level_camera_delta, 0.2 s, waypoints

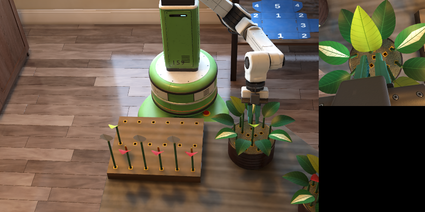R 242 1367 1269, -5 91 -40, -99 0 12, 16. Base. Camera 2351, -6 71 71, 100 8 0

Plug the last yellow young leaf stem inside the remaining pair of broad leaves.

R499475511500501500508 B500500500
